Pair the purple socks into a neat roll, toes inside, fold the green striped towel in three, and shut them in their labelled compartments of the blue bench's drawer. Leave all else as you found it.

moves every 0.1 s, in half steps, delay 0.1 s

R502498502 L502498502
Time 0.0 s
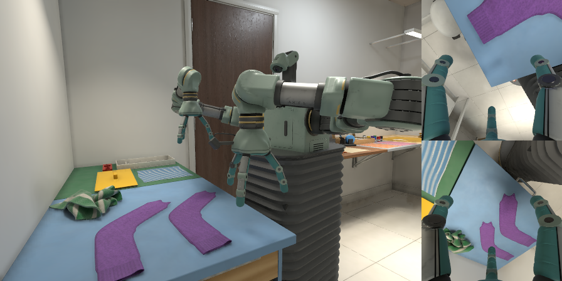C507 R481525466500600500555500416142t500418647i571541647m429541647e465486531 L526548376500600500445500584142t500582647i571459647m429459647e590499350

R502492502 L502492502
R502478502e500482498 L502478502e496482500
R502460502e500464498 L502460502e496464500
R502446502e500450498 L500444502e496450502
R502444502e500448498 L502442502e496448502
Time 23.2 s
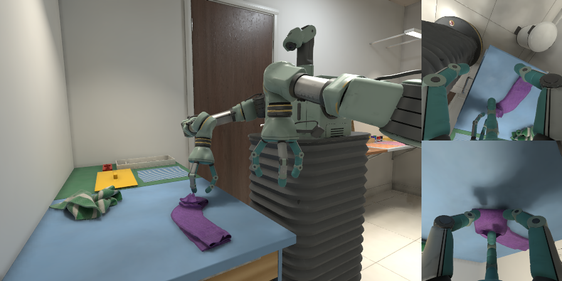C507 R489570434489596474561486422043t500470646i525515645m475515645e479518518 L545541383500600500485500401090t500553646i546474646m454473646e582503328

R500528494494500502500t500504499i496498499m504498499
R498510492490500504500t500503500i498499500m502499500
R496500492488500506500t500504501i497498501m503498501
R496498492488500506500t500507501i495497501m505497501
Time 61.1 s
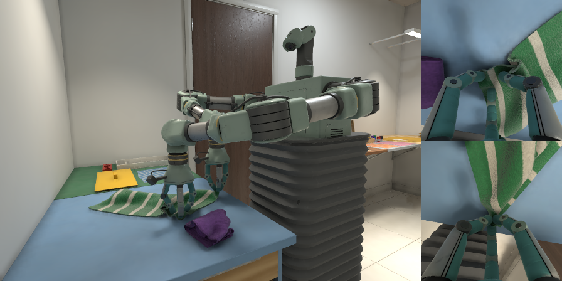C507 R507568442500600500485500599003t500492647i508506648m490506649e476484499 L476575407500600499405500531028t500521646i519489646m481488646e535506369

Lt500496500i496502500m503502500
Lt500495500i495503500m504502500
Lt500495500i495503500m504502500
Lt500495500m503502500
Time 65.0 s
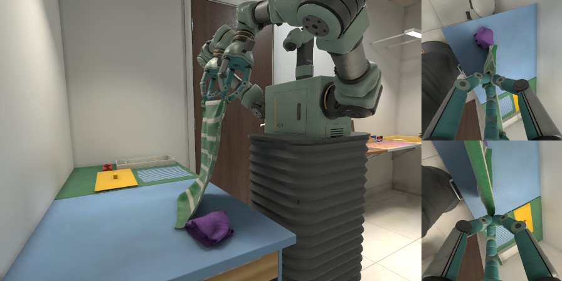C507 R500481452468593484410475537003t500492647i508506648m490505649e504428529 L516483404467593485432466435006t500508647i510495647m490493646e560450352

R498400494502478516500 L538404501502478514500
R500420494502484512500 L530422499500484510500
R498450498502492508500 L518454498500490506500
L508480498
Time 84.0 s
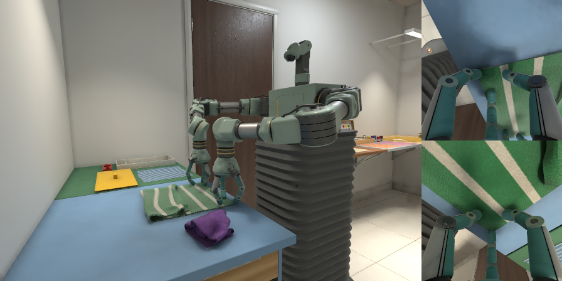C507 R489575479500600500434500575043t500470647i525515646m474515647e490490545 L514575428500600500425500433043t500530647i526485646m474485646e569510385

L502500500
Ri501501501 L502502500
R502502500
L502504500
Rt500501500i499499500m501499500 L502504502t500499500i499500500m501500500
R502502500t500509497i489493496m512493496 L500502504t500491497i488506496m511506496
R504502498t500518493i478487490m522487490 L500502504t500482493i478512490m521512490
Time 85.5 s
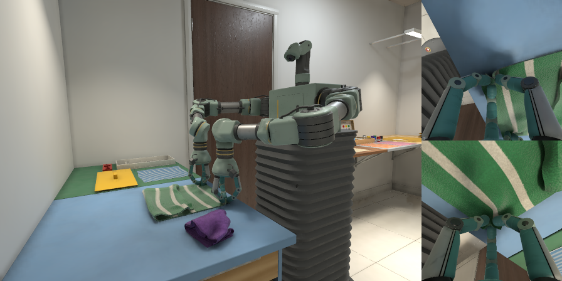C507 R489576477499600500434500575007t500487643i509505641m491505641e490491543 L513576430500600500426500433008t500514643i510494641m491495641e568511387

R504502498t500514493 Li482510489
Lt500485492m516510489
Ri483490489
Rt500514492i482489488 Lm517510489
Rm518490488
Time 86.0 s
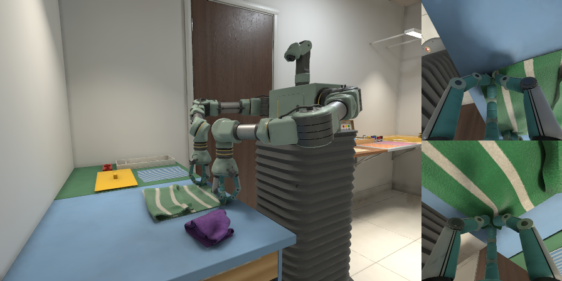C507 R489576477499600500434500575006t500488643i509506642m491505642e490491543 L513575430500600500426500433007t500514643i510494642m492496642e568511387

hold
Rt500515492 Lt500484492i481511488
R512492506500498498500 L510492506
R526472515 L526472511502500498500
R551462529502500494500 L551462523504500496500
R575466540504502492500m519490488 L575466536504502492500t500485492i482513487m518507489
R595482548506502488500t500516491i481489487 L591480546506502490500
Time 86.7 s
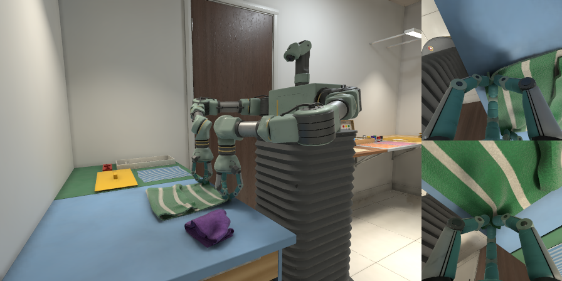C507 R495571480502600500433501575006t500487644i509505642m491504641e490488547 L519571433501600501425502433004t500512643i508493642m492499641e570509384

R601490550506502488500 L597490548506502488500m518507488
R599494548506502488500 L597496546508502486500t500484491i481514486
R595498546506502488500 L595498546506502486500m519508487
R587492542506500488500t500517490 L587490542506500488500
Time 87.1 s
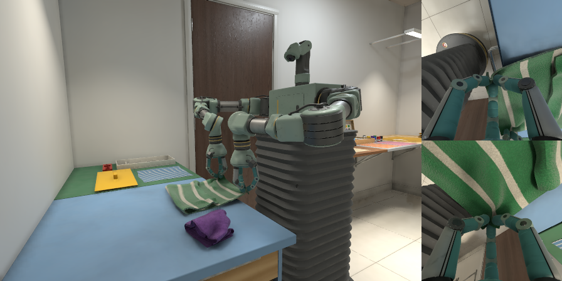C507 R514570489509600504434503575006t500487644i509504643m491504641e490489551 L537570442509599505425510435004t500511644i507493643m492499642e573511383

R577480538506500488500 L577478538506500490500i481514485
R545454523504500494500 L544454521t500484491
R500426502500500500500 L500426500500500500500
R455416477498500504500 L453414477496500504500
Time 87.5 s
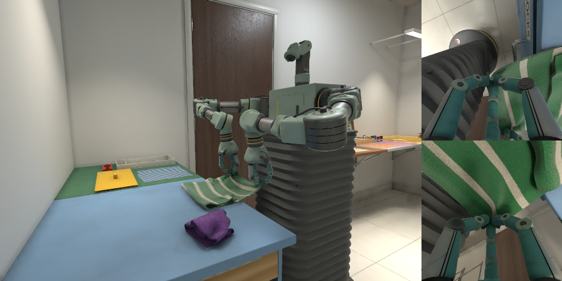C507 R525565495514599506435505576006t500487644i509504643m491503641e490485553 L548564448514599507425515435004t500511644i507493643m492499642e573509382

R423426462498500506500 L423426464496500506500
R405452454 L405452454
R397476450498500504500 L397478450498500504500
R399506450 L397506450498500504500
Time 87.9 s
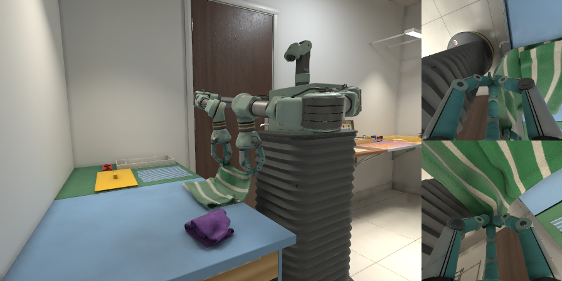C507 R511553488511599505435504576006t500487644i509504643m491503641e491477551 L534552441511599506425512435004t500511644i507493643m492499642e570498383

R405532452498500504500 L405532454
R419550460 L419550460498500504500
R437556469498500504500 L437556467
R453552477498500506500 L453552477498500506500
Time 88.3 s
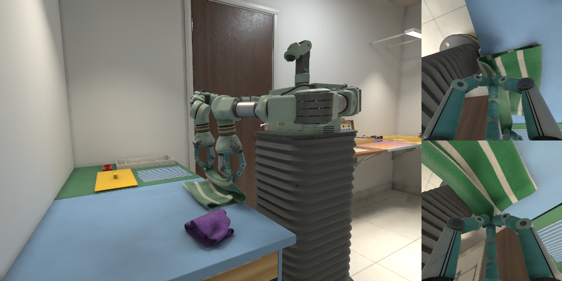C507 R493559479510599505435503576006t500487644i509504643m491503641e490482544 L516559432510599505425511435004t500511644i507493643m492499642e566500387

R464548483496500506500 L464548483496500506500
R474538491496500508500 L476538487496500508500t500487493i484513488m516506490
R486520498494500508500 L490520490496500508500t500489494i487511490m513504492
R496504504494500510500t500515492i483491489m516492491 L500504494496500510500t500490495i489510492m512503494
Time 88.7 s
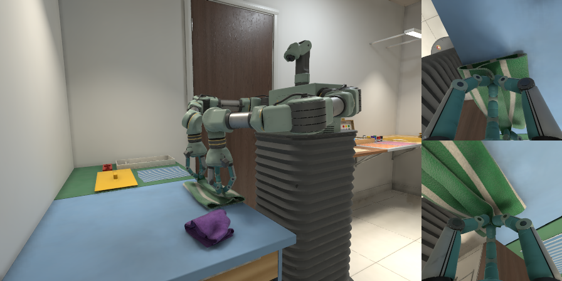C507 R486568476507600503435502576006t500487644i509504643m491503641e490487542 L509568429507600503425507435004t500511644i507493643m492499642e565504388

R500496508494500510500t500507497i492497496m507498498 L506496494494500510500t500497498i497505497m504499499
R500496508496500510500t500494501i507505502m493506504 L508498496496500510500t500509502i509498502m491492503
R500498508498500508500t500490502i511508504m488508505 L508498494496500508500t500512502i513496503m488489504
R502496508496496510500t500487502i514509503m485510504 L510496496496504510500t500513502i514495503m486488504
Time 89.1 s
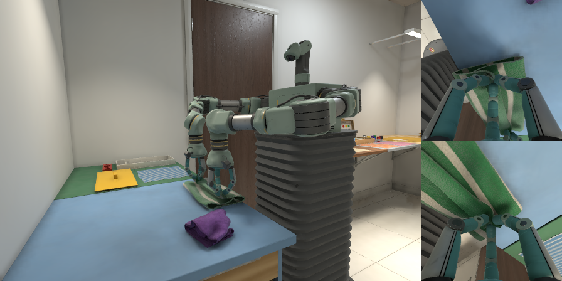C507 R486568477501600500434501575012t500484645i512506644m489506643e490487544 L510568427500600500424500435011t500516645i511492644m489496643e567505386

R510494510492488516500t500489501m488507502 L514492502492514516500t500511501i512494502m488492502
R522492512491480524500i507504500 L522492512486520522500e520506484
R534494511489474530500t500496500i504502500m496502500 L530496521483526526500t500505500i505497500m495498500
R540502509489472534500t500498500 L533504527481526528500t500502500
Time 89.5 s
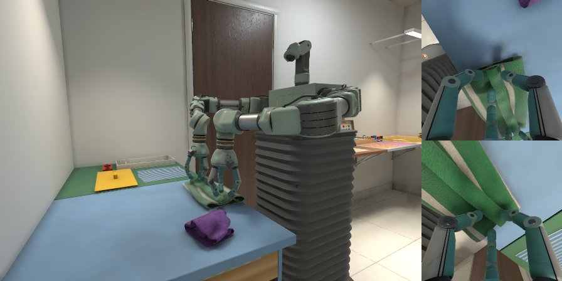C507 R487568479489599495428496570041t500471646i524514646m476514647e490485549 L512567428489599495419488442041t500529646i524486647m476486646e571505383

R540512507491474534500 L531512525479526530500
R530514501493478528500 L520514522483522524500
R514510498 L508510510490514514500
R494504494498494506500 L490502498
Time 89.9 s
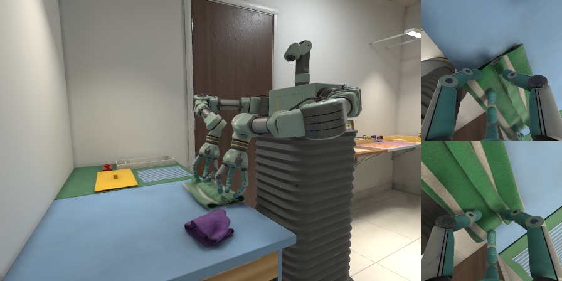C507 R493569479471595486420484558043t500470646i526515647m475515646e490485549 L516569432471595486415467458044t500530646i526485647m474485646e572506382

R480500490 L478500490
R470496487 L470494487
R468488483 L466488485
R464480481 L464478483
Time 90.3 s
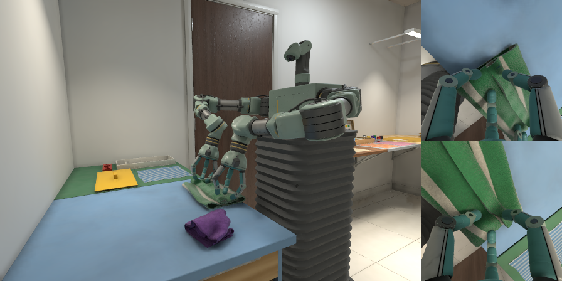C507 R489570477470594485419484557043t500470646i526515647m474515646e490485548 L512570430470594486415467459044t500530646i526485647m474485646e571506383

R460472479 L460474479
R456476479 L455478477
R451486477 L451488477
R449500475 L449498475
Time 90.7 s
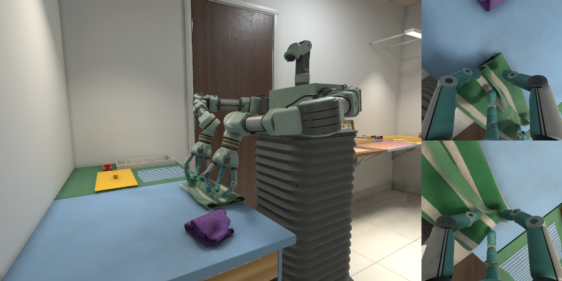C507 R482566474470594485419484557043t500470646i526515647m474515646e490483547 L505566426470594486415467459044t500530646i526485647m474485646e570504383

R445508473 L447506473
R451496477 L451496475500500500500
R460468481502500496500 L460468481502500496500
R476436487504500492500t500498500i502501500m498501500 L476436489504500492500t500502500i501499500m498499500
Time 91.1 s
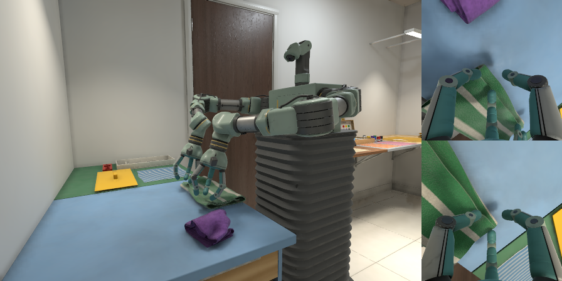C507 R471567468471594485419484557043t500470646i526515647m474515646e490484542 L494566421470595486415467459044t500530646i526485647m474485646e566503387

R492416496506500486500 L492416496506500486500
R504426502506500486500 L502426502506500486500
R506456502 L504456504
hold
